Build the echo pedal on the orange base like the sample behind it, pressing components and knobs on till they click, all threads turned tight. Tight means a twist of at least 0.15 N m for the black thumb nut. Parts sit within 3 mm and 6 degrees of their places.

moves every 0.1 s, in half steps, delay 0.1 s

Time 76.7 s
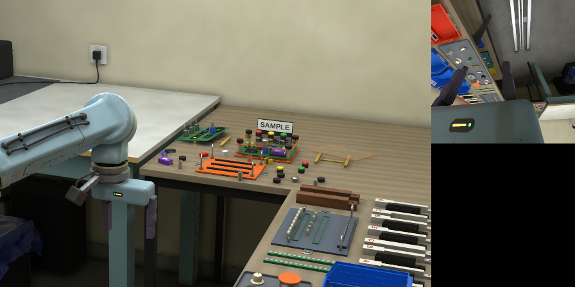C517 R460637553501600501404500529072e399612504

hold
R500498500
R500492500e500492500
R500484500e500482500
R500476500e500472500
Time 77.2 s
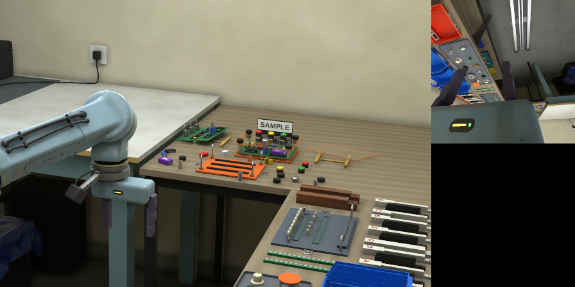C517 R460635553501600501404500529072e399612504

R500468500e500466500
R500460500e500460500
R500454500e501458502
R500446500e503458503
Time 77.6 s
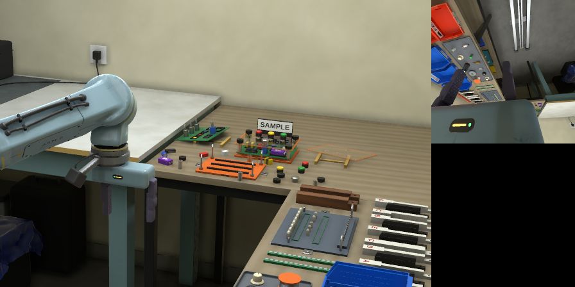C517 R459627553500600501404500529072e399605504

R500450500e503460503
R500456500e501460502
R500464500e500460500
R500464500e500460500
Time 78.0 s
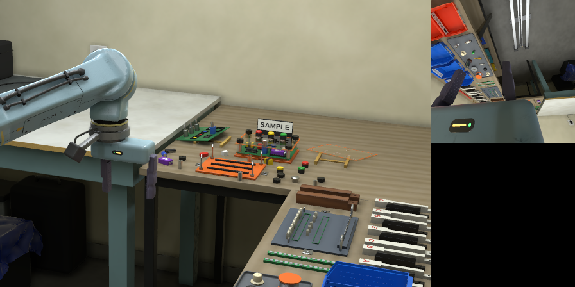C517 R459617553501600501404500529072e400596504

R500458500e500460500
R500460500e500460500
R500460500e500460500
R500462500e500460500
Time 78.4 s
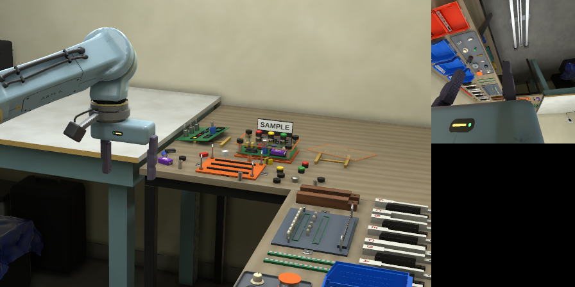C517 R459608553501600501404500529072e400587504

R500462500e500460500
R500462500e500460500
R500458500e500460500
R500460500e500458500
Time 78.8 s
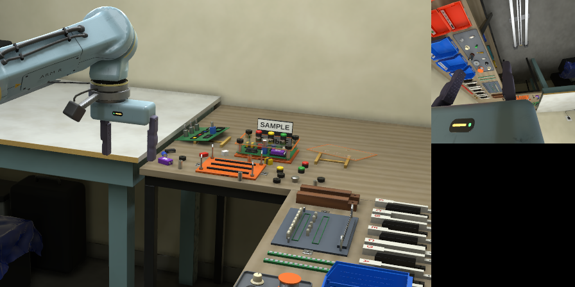C517 R459599553501600501404500529072e400578504

R500460500e500458500
R500460500e500458500
R500458500e500460500
R500460500e500460500
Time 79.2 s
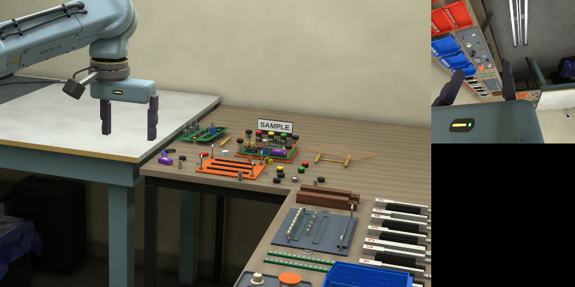C517 R460590553501600501404500529072e400569504

R500460500e500460500
R500460500e500460500
R500462500e500460500
R500460500e500460500
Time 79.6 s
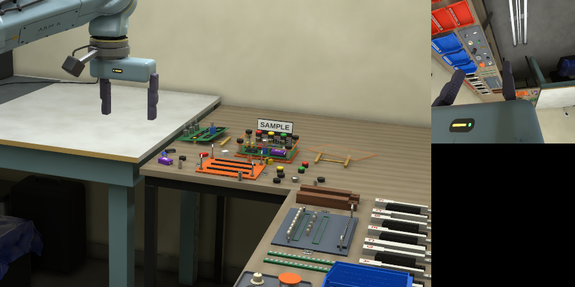C517 R459581553501600501404500529072e400560504

R500458500e500460500
R500460500e500460500
R500462500e500460500
R500460500e500458500
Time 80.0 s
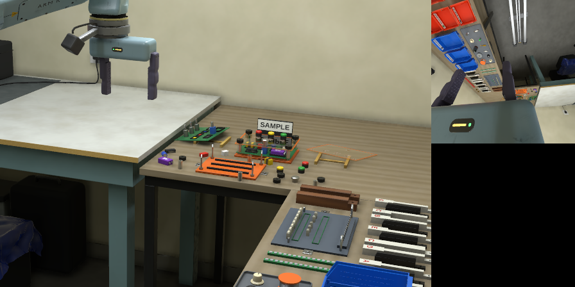C517 R459573553501600501404500529072e400551504

R500462500e499458498
R500468500e497458497
R500474500e499462496
R500482500e500476497
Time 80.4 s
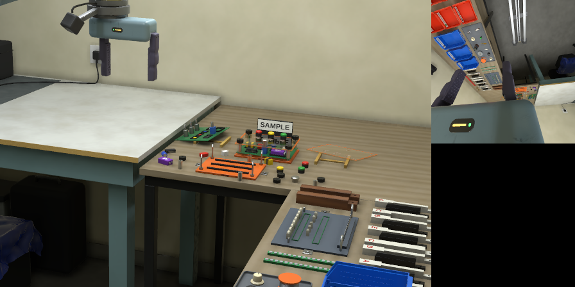C517 R459565553500600501404500529072e399542504

R500490500e500490500
hold
hold
hold
R500500500 B501500500
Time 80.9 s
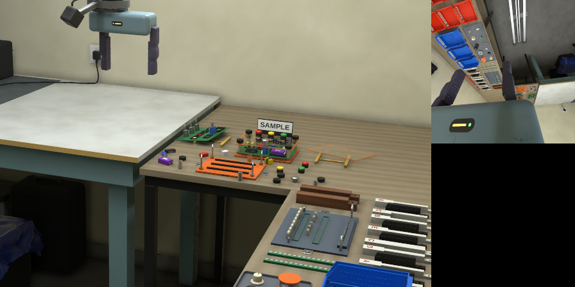C517 R459563553501600501404500529072e399539504

B505500499
B511500498
B516500497
B521500497
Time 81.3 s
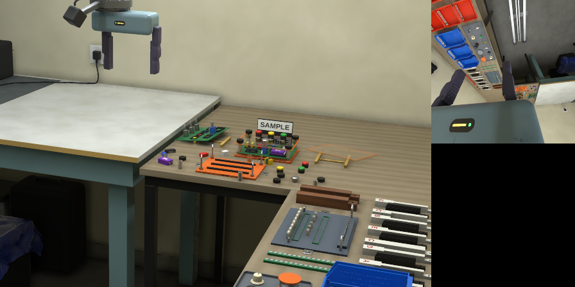C517 R461563556501600501405500530072e400539506

B526500496
B531500495
B536501494
B541501493
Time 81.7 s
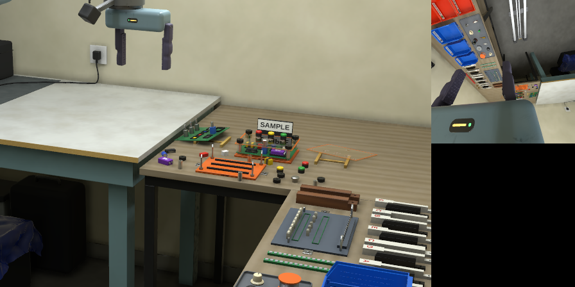C517 R465563566501600501405500531072e404539516

B545500493
B548501492
B552502491
B556502491
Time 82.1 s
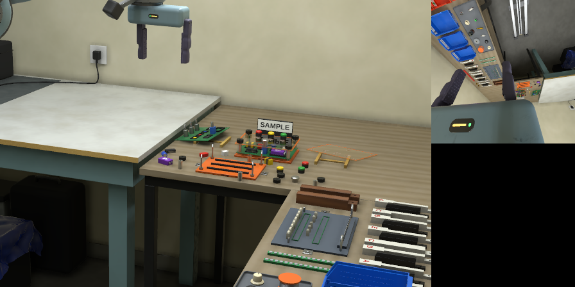C517 R473563583501600501406500533072e410539534

B560503491
B561503490
B564503489
B567505489
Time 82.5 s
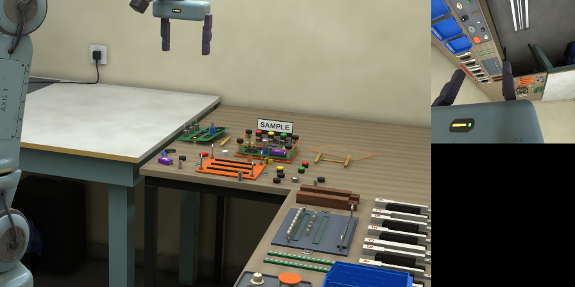C517 R483563606501600501407500536072e418539558

B568506489
B569505489
B571506488
B572508488
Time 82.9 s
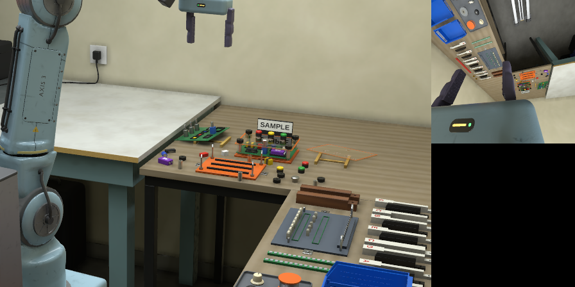C517 R494563632501600501408500539072e428539586

B572508488
B571508488
B572509488
B570510489
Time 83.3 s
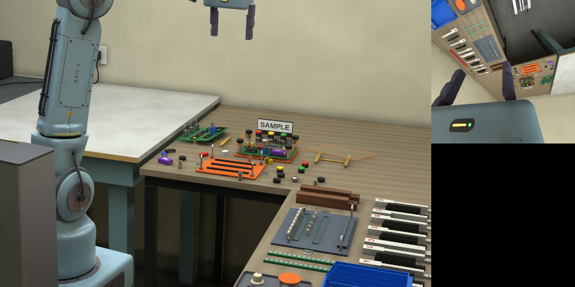C517 R506563660501600501410500543072e438539616

B569510489
B566510489
B565511489
B563511489
